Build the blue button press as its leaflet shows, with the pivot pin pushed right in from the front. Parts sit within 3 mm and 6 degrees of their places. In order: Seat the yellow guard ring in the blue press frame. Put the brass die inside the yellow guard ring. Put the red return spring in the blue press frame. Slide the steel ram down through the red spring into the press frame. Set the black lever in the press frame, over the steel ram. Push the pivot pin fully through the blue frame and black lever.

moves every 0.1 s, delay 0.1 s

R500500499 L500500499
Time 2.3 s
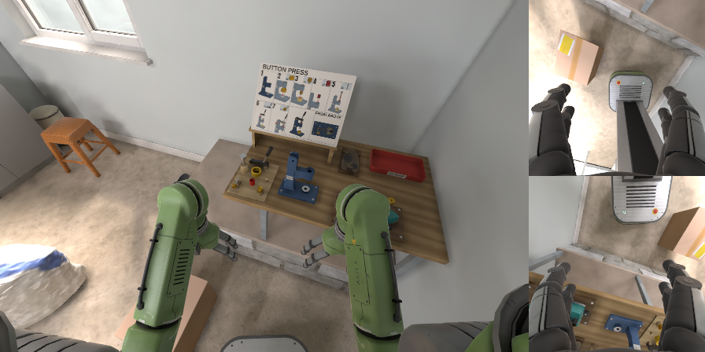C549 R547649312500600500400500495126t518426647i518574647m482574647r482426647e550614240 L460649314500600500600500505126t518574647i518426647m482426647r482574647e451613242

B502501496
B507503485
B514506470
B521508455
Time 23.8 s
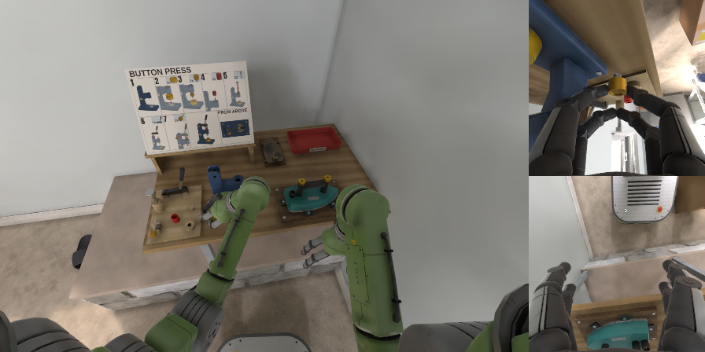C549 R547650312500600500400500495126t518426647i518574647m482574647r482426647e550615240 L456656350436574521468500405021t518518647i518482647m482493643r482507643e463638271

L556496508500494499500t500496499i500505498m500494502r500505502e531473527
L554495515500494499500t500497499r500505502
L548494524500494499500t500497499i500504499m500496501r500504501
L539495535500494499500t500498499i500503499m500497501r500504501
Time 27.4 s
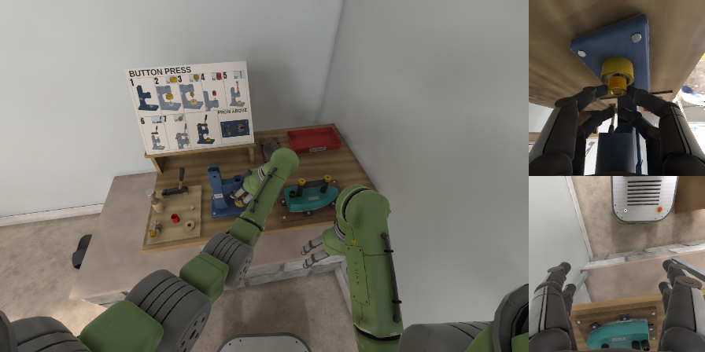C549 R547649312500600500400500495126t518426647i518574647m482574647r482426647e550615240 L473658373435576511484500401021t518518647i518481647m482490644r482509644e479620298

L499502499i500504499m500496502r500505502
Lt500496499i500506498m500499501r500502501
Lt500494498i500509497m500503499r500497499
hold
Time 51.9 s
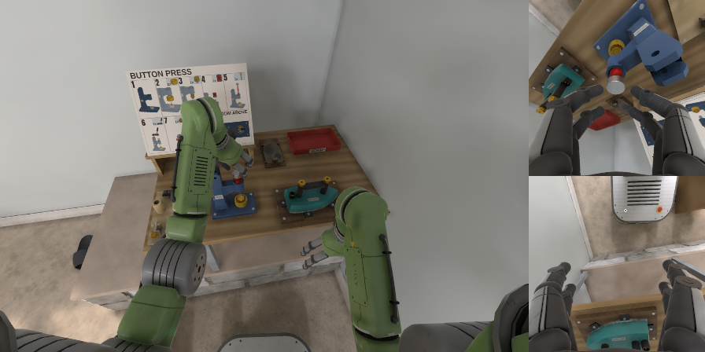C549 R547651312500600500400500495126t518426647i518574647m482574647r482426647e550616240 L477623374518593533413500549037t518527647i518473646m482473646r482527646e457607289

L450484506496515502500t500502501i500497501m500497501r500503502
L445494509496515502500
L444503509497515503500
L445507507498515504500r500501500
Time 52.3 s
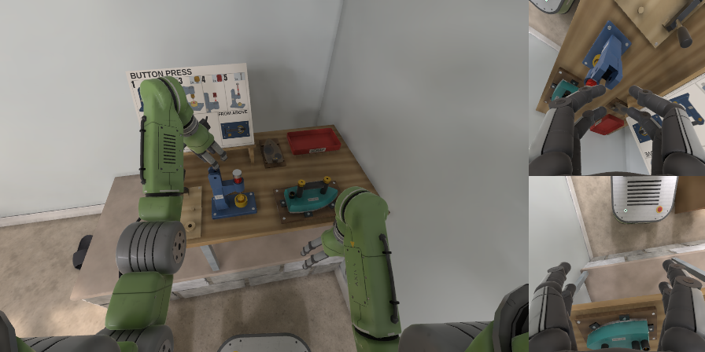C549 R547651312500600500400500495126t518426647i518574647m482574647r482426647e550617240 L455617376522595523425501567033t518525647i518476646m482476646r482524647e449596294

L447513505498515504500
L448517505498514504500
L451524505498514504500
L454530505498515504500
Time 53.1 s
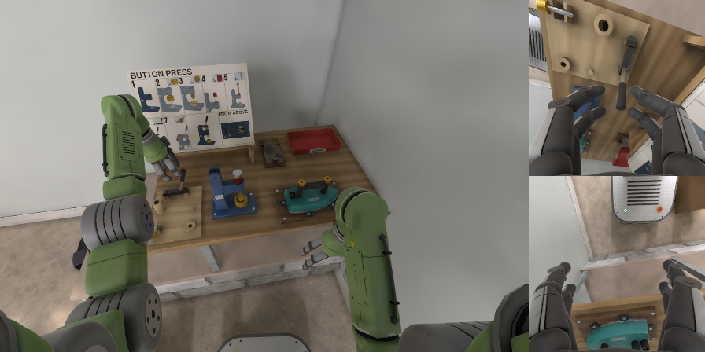C549 R547651311500600500400500495126t518426647i518574647m482574647r482426647e551617240 L417639381518598507460501592034t518525647i518475646m482476646r482525646e431591304

L490552506500514505500
L495549504501513505500
L499541502501509504500
L501530501501505502500
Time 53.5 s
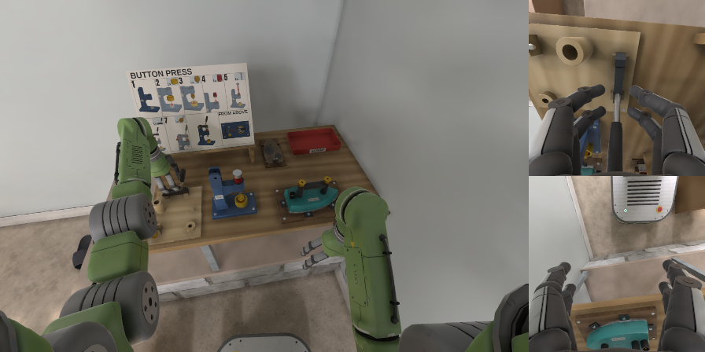C549 R547651311500600500400500495126t518426647i518574647m482574647r482426647e550616240 L413660383514599502479501598034t518525647i518475646m482475646r482525646e429596308

L502520500501502501500
L502513499
L501507499
L501503499
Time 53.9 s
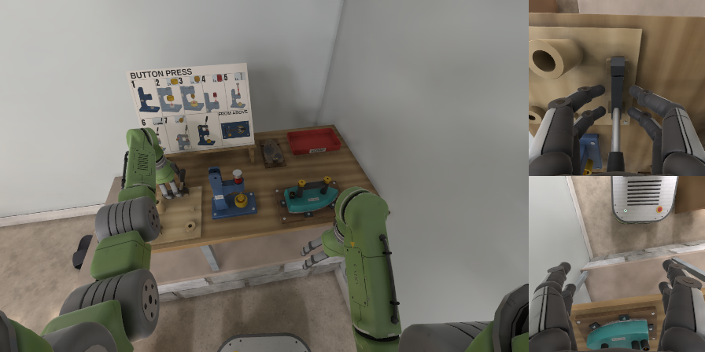C549 R547651311500600500400500495126t518426647i518574647m482574647r482426647e550616240 L413668383513599502482500598034t518525647i518475646m482475646r482525646e429600308

L501501499
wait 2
L500499499
Lt500497500i500502500m500502500r500497500
Lt500495500i500504500m500504500r500495500
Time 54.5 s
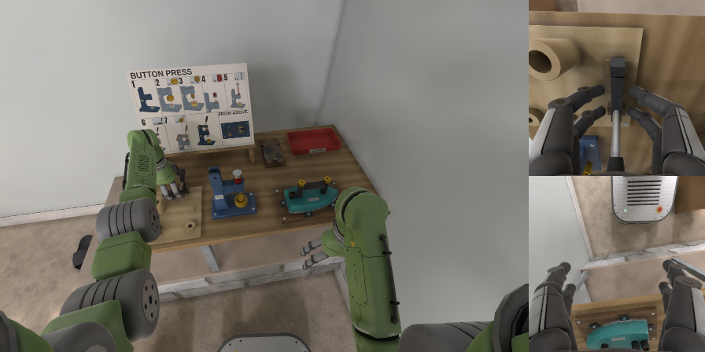C549 R547651311500600500400500495126t518426647i518574647m482574647r482426647e550616240 L413669383512599503482500598034t518525647i518475646m482475646r482525646e430600308

Lt500494500m500504500
Lt500495500i500504500m500504500r500495500
Lt500495500i500504500m500504500r500495500
Lt500495500i500504500m500504500r500495500
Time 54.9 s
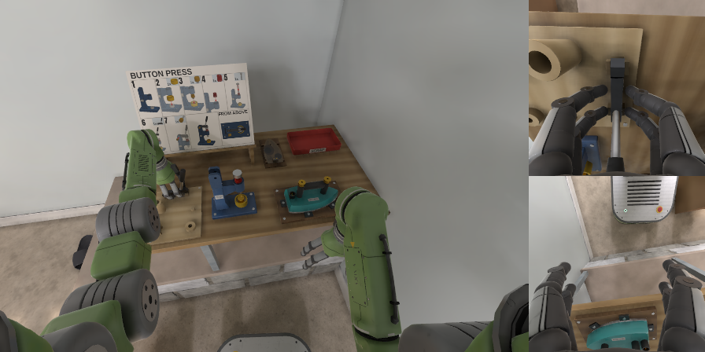C549 R547651311500600500400500495126t518426647i518574647m482574647r482426647e550616240 L413669383513599503482500598023t518518647i518479646m482480646r482519647e429600308

Lt500495500i500504500m500504500r500495500
Lt500495500i500504500m500504500r500495500
Lt500499500i500504500m500504500r500495500
Li500504500m500505500r500500499
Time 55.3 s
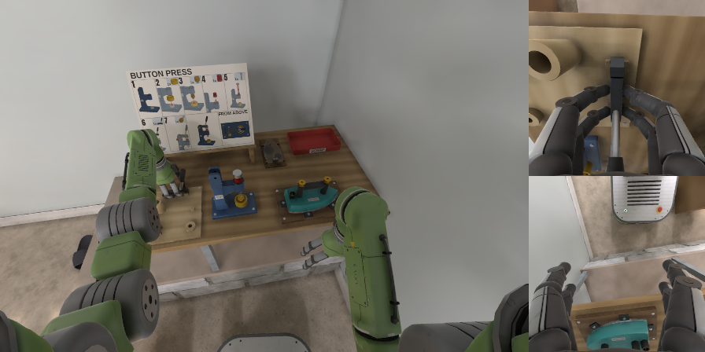C549 R547651311500600500400500495126t518426647i518574647m482574647r482426647e550616240 L413669383512599503482500598014t518514647i518484646m482484647r482515647e429600308

Lt500492497i500509497m500510497r500489496
Lt500477489i500527486m500527486r500470484
Lt500466479i500541472m500541472r500456470
Lt500465476i500544467m500544466r500455465
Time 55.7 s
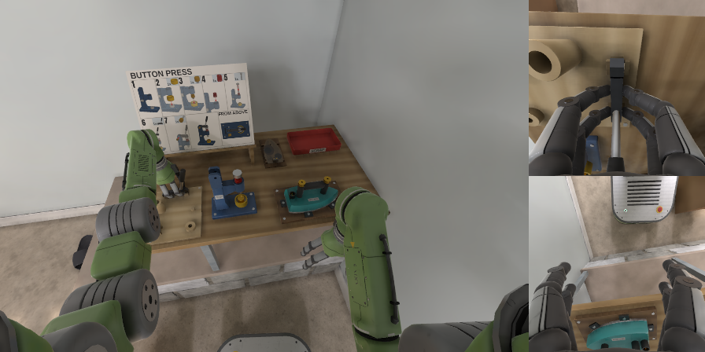C549 R547651311500600500400500495126t518426647i518574647m482574647r482426647e550616240 L413669383513599503482500598011t518512647i518486646m482486646r482513646e429600308

L501498499t500466477r500456466
L501494499r500457468
L501489499
L503477498m500544467
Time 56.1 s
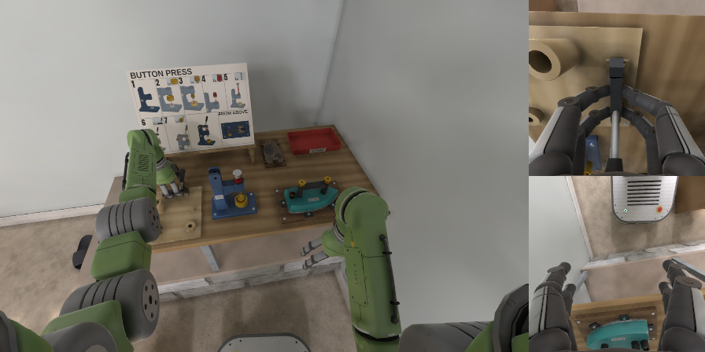C549 R547651311500600500400500495126t518426647i518574647m482574647r482426647e551616239 L413668383513599502482500598009t518511646i518486646m482487646r482511645e430600308

L506465498
L516455497
L526450497
L534450497
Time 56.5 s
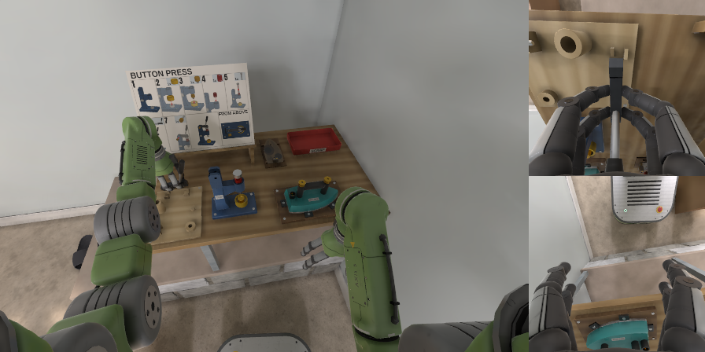C549 R547651311500600500400500495126t518426647i518574647m482574647r482426647e551616239 L417655382513599503481499598009t518511646i518486646m482487646r482511645e431597307

L537451497
L540454496
L541455495
L543457493
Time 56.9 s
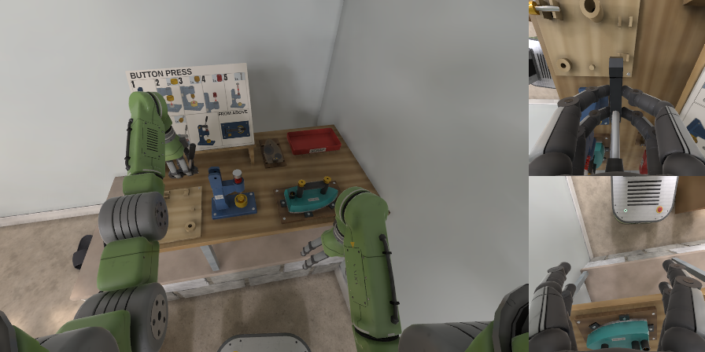C549 R547651311500600500400500495126t518426647i518574647m482574647r482426647e550616239 L430638382512599503481499598009t518511646i518486646m482487646r482511645e438591305

L544459491
L547463488
L548467486
L549473483
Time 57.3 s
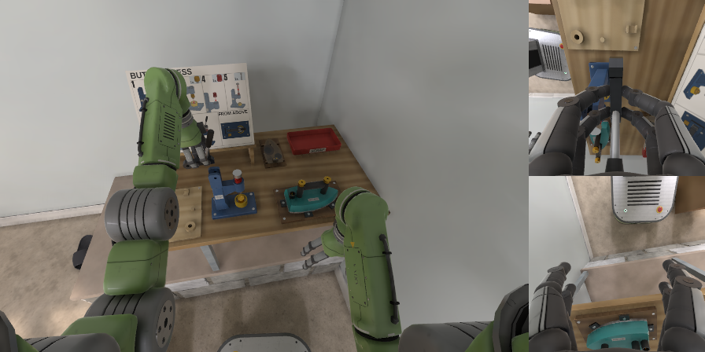C549 R547651311500600500400500495126t518426647i518574647m482574647r482426647e550616239 L450620378512599503481499598009t518511646i518486646m482487646r482511645e446583304

L548478481
L540487482
L529494486
L516501492
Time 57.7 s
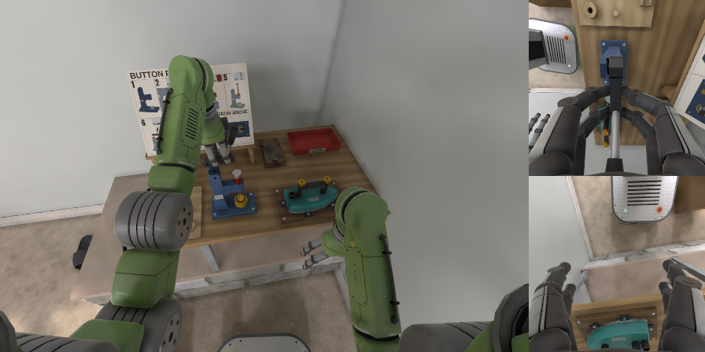C549 R547651311500600500400500495126t518426647i518574647m482574647r482426647e550616240 L468613372512599503481499598009t518511646i518486646m482487646r482511645e454580299

L506504497
L500504499t501467478i500545467m500544466
L499502499
hold
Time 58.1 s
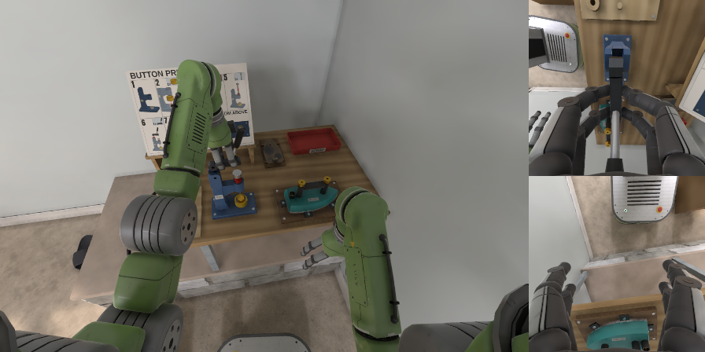C549 R547651311500600500400500495126t518426647i518574647m482574647r482426647e550616240 L471615371512599503482500598009t518511646i518486646m482487646r482512645e456581298

L500499498
hold
hold
L500501500
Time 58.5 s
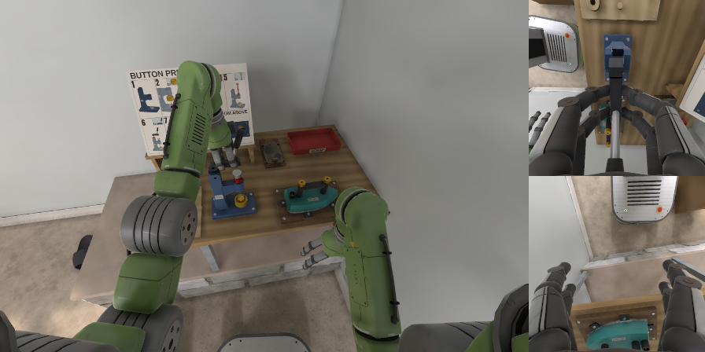C549 R547651311500600500400500495126t518426647i518574647m482574647r482426647e550616240 L471615371512599503482500598009t519511646i518486646m482487646r482512645e456582298

L500504500
L500505500
L500504499
hold
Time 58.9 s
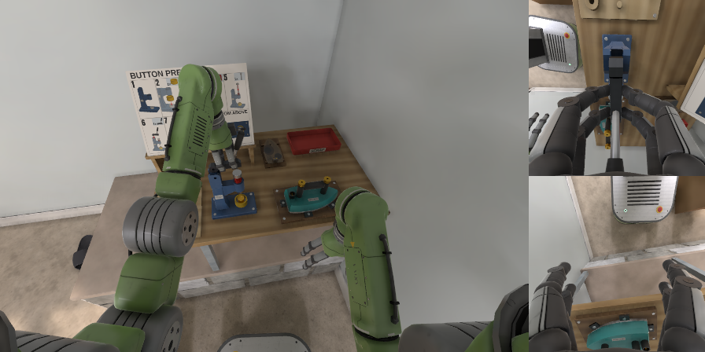C549 R547651311500600500400500495126t518426647i518574647m482574647r482426647e550616240 L471618372512599503482500598009t519511646i518486646m482487646r482512645e456583298

L499500498
hold
L500499499t500468479
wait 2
L499506498
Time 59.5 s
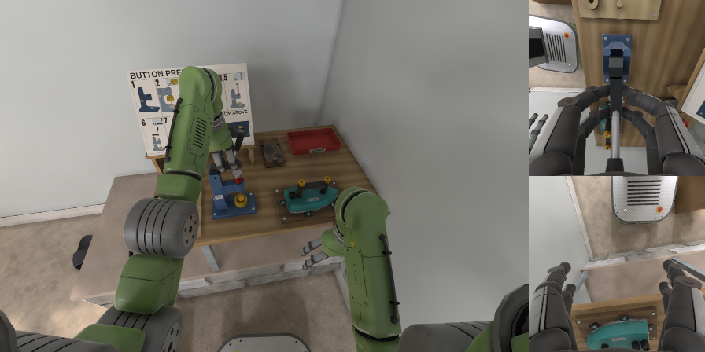C549 R547651311500600500400500495126t518426647i518574647m482574647r482426647e550616240 L471618372513599503482500598009t519511646i518486646m482487646r482512645e456584298

L499514498
L500515498
L500509499
L500505499
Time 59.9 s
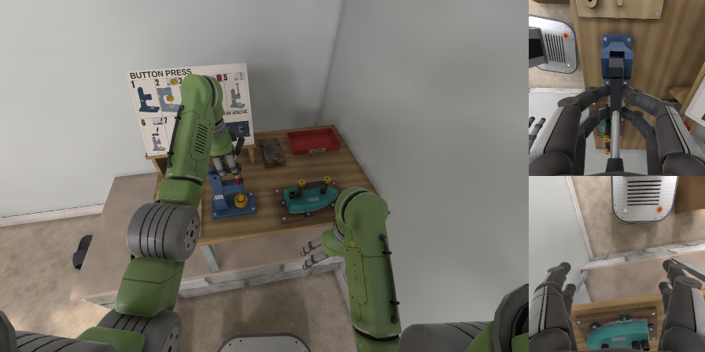C549 R547651311500600500400500495126t518426647i518574647m482574647r482426647e550616240 L471623371512599503482500598009t519511646i518486646m482487646r482512645e456588298

L500502499
hold
hold
L499500499t500482491i500526486m500526486r500475487
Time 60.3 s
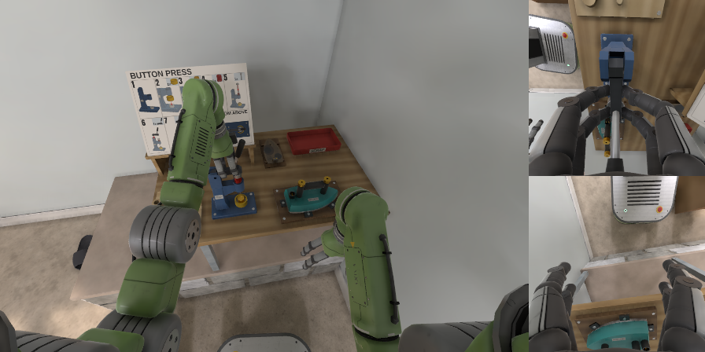C549 R547651311500600500400500495126t518426647i518574647m482574647r482426647e550616240 L471625372512599503482500598009t519511646i518486646m482487646r482512645e456589298

Lt500499500i500501500m500501500r500499500
Lt500501500i500499500m500499500r500501500
Lt500501500i500499500m500499500r500501500
Lt500501499i500499499m500499499r500501499
Lt500502500i500498500m500498500r500502500
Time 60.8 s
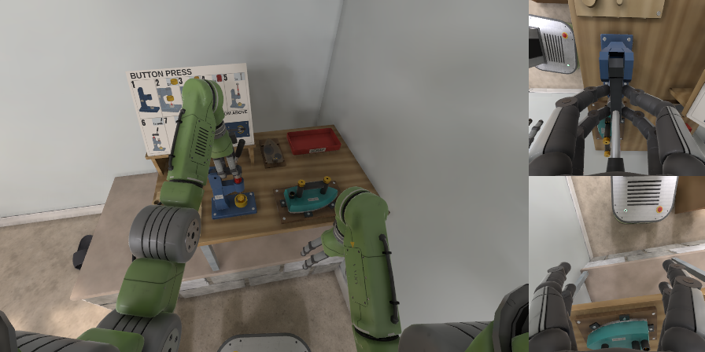C549 R547651312500600500400500495126t518426647i518574647m482574647r482426647e550617240 L471625372512599503482500598014t518513647i518484646m482484646r482514646e456589298

Lt500510500i500491500m500492500r500509500
Lt500512500i500489500m500490500r500511500
Lt500509500i500493500m500493500r500509500
Li500498500
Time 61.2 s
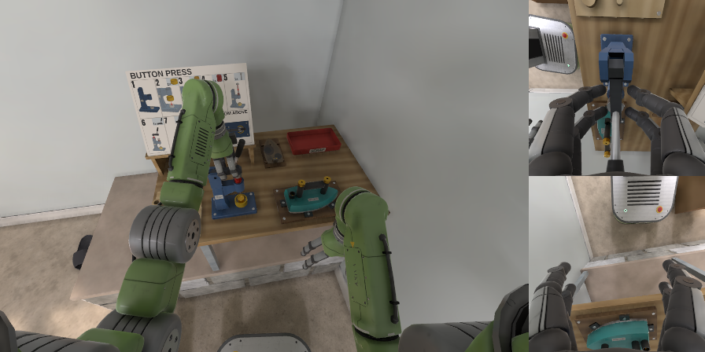C549 R547651312500600500400500495126t518426647i518574647m482574647r482426647e550616240 L471625372512599503482500598029t518522646i518477646m482478646r482521646e456589298

Li500501501r500501501
hold
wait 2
L500487498t500499501i500501500m500501501r500499500
L497476497501499499500t500496499i500506498m500505499r500493498
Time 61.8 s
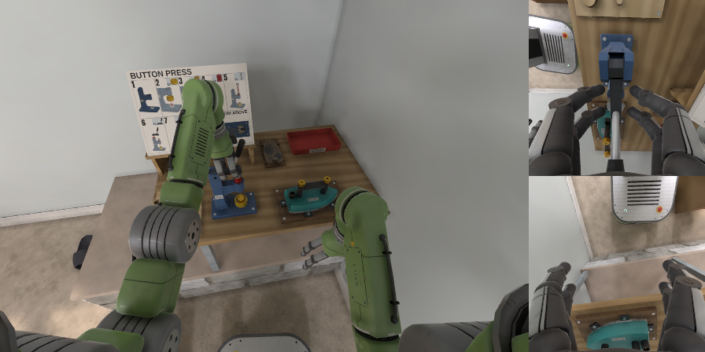C549 R547651312500600500400500495126t518426647i518574647m482574647r482426647e550616240 L471625372512599502482500598034t518525646i518475647m482475646r482525647e456589298

L486478491504493498500t500499500i500501500m500501500r500499500
L473490482507485497500
L461502476511479497500
L454510474513476497500
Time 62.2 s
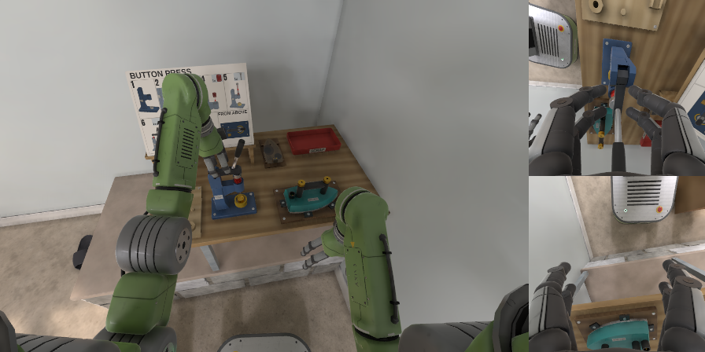C549 R547651311500600500400500495126t518426647i518574647m482574647r482426647e550616239 L463618367514598512468493594031t518524646i518477647m482477646r482523647e453589292

L453519475514475498500r500501500
L455525477514475500500
Re500499501 L459532479514475501500e496547453
L462537480514474502500
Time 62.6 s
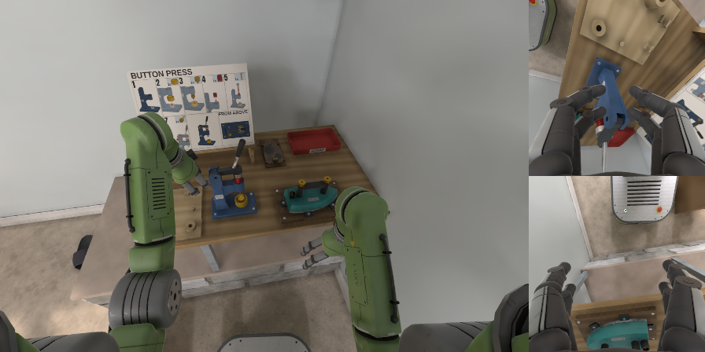C549 R547651312500600500400500495126t518426647i518574647m482574647r482426647e550616240 L445626359507593536437476574031t518524647i518476647m482476646r482524647e448609275

L466540480514474502500
L468540479514474504500
L469541478514474505500
L471540476513474506500
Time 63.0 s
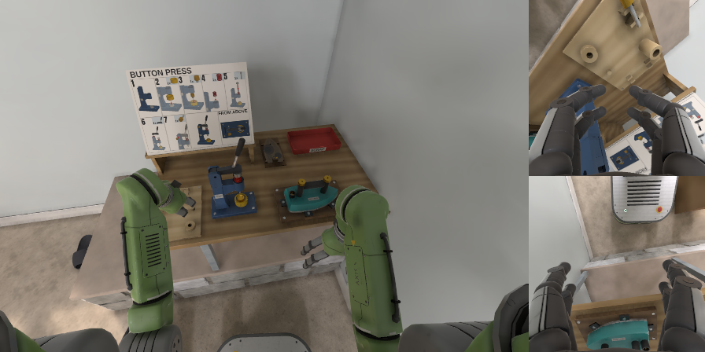C549 R547650312500600500400500495126t518426647i518574647m482574647r482426647e550615240 L430641351487584553417461541031t518524647i518476647m482476646r482524647e449626255

L471537473513475507500
L471534472512476508500
L474528475511478508500
L478523480509482507500
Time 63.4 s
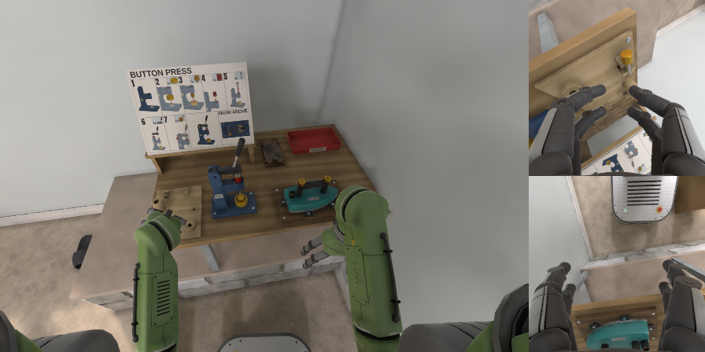C549 R547650312500600500400500495126t518426647i518574647m482574647r482426647e550615240 L417656340460571558414449503032t518524647i518476647m482476646r482524647e453634233

L481518490506487505500
L484516499503492503500
L489512504
L493508505
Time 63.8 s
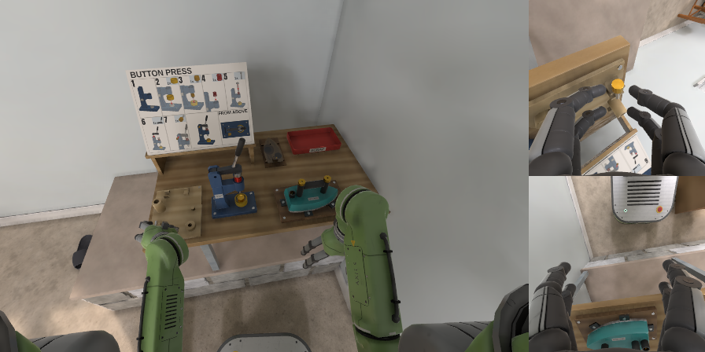C549 R547650312500600500400500495126t518426647i518574647m482574647r482426647e550615241 L410662337447564555418444486032t518524647i518476647m482476646r482524647e453636227

L496504503
L498501502
hold
L500500500
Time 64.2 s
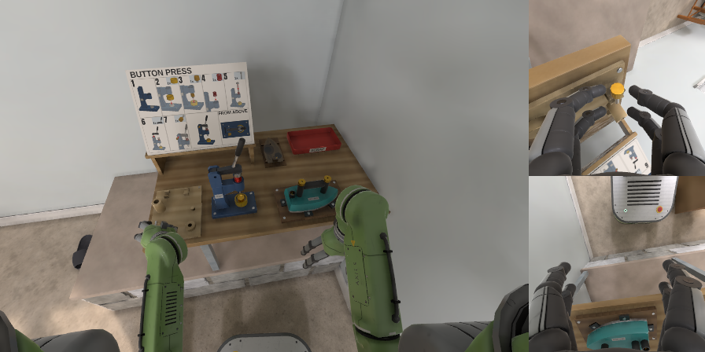C549 R547650312500600500400500495126t518426647i518574647m482574647r482426647e550615240 L408665338446564555418444485032t518524647i518476647m482476646r482524647e454637228

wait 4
Lt500495500i500506500m500505500r500494500
Lt500489500i500512500m500510500r500488500
Lt500488500i500512500m500511500r500488500
Lt500496499i500506498m500506499r500493498
